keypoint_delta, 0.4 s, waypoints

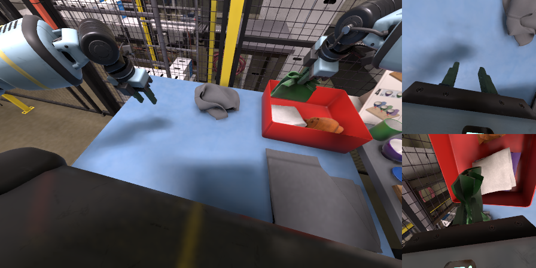R 371 282 450, 10 91 41, -19 42 -89, 11. L -198 327 388, 15 96 22, 96 -10 -25, 45. Base. Head 14 54. Camera 499, 0 81 58, 100 0 0

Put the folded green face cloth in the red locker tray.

R512520512499504493501499503 L501500500499500499499500500 B500500500
